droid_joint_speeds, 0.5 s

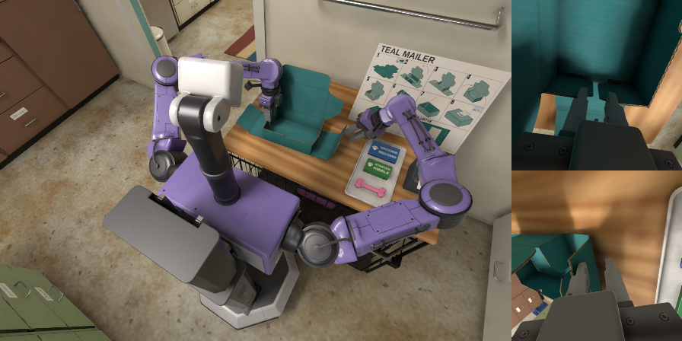R joints 118 50 59 86 -18 -82 44, 557 -196 67, -2 53 -84, 4 -84 -54, 25. L joints 127 31 58 95 -30 -95 -7, 504 128 74, -3 0 -100, -100 -4 3, 27. Torso joints 437. Base. Camera -126 -226 798, 43 32 -85, 50 -86 -7

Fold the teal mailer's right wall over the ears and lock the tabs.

[-0.33, 0.11, 0.24, 0.08, 0.25, 0.37, -0.37, 0.27, 0.00, 0.00, 0.00, 0.00, 0.00, 0.00, 0.00, 0.70, -0.001, 0.000, 0.000, 0.000]
